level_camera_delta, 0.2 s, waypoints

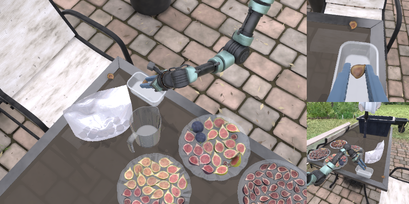R -93 1351 814, -55 74 39, 58 0 81, 26. Camera 1442, -4 88 47, 100 5 0

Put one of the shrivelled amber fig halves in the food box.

R484533511500503500499
